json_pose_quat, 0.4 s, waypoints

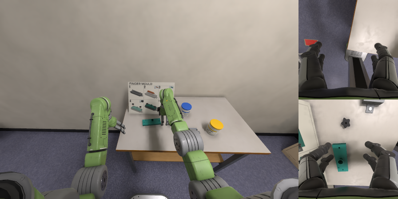R 613 -102 90, -1 -1 -100, -100 -9 1, 84, tips 18 -50 146, 18 50 147, -18 50 147, -18 -50 146. L 468 253 137, 0 0 -100, 16 -99 0, 126, tips 18 74 147, 18 -74 147, -18 -74 147, -18 74 147. Base. Camera 118 2 746, 74 1 -67, 2 -100 0
{"right": {"position": [0.613, -0.102, 0.090], "rotation": [0.004, 0.738, -0.675, 0.000], "gripper": 0.084, "thumb": [0.018, -0.050, 0.146], "index": [0.018, 0.050, 0.147], "middle": [-0.018, 0.050, 0.147], "ring": [-0.018, -0.050, 0.146]}, "left": {"position": [0.468, 0.253, 0.137], "rotation": [0.001, -0.997, -0.080, 0.001], "gripper": 0.126, "thumb": [0.018, 0.074, 0.147], "index": [0.018, -0.074, 0.147], "middle": [-0.018, -0.074, 0.147], "ring": [-0.018, 0.074, 0.147]}, "base": [0.000, 0.000, 0.000]}

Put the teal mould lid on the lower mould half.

{"right": {"position": [0.638, -0.014, 0.075], "rotation": [0.000, 0.750, -0.662, -0.001]}, "left": {"position": [0.468, 0.252, 0.137]}}
